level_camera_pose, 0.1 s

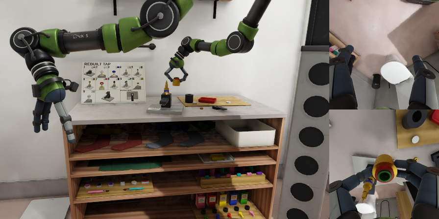R 74 186 1438, 0 100 0, 100 0 5, 38, tips 0 -28 129, 12 27 130, -12 27 130. L -293 215 595, 0 100 0, 81 0 -58, 126, tips 0 75 145, 12 -74 147, -12 -74 147. Base. Camera 344, 0 24 97, 100 -1 0
R518546610500600500600500505038t500500500i500500500m500500500 L427554399500600500581500442126t500500500i500500500m500500500 B500500500

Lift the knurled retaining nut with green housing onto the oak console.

R521555613500600500599500487023t500507497i500495498m500495498
